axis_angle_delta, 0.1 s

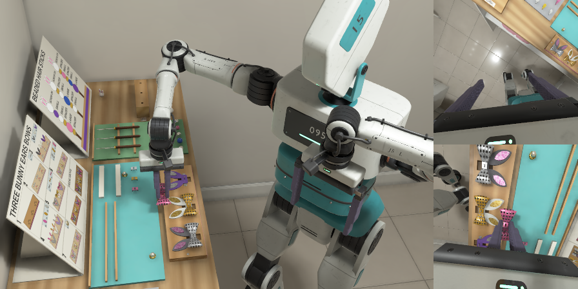R 343 -384 66, 1 0 -100, 75 -66 1, 17. L 347 136 358, 0 0 -100, 0 -100 0, 128. Base. Camera 1140 437 1235, -60 -47 -65, -64 77 4

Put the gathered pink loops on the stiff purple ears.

right position: -5.3 -1.1 0.0; rotation: 0.03 1.00 -0.01 0.6; gripper: 0.0
left rotation: 0.60 -0.80 0.01 0.1
base: 0.0 0.0 0.0
